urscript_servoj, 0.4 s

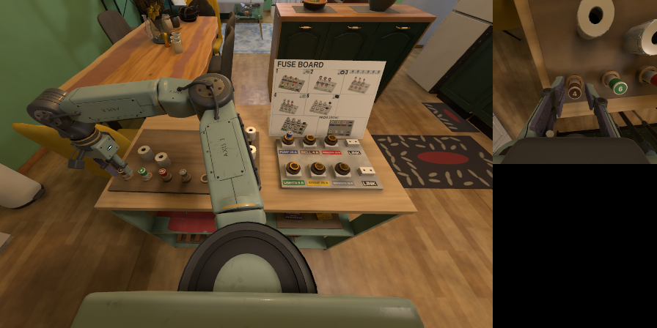R joints -7 103 -92 91 -77 88 -74, 554 441 61, 0 0 -100, -15 -99 0, 36. Torso joints 597. Base. Head 1 53. Camera 230 1 538, 60 1 -80, 1 -100 0
servoj([-0.1281, 1.7961, -1.6116, 1.5902, -1.3435, 1.5278, -1.2860])
rq_move(178)
set_torso([0.597])
set_base([0.000, 0.000, 0.0000])
set_head([0.0135, 0.9316])

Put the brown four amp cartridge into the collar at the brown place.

servoj([-0.1278, 1.7926, -1.6159, 1.5928, -1.3480, 1.5226, -1.2798])
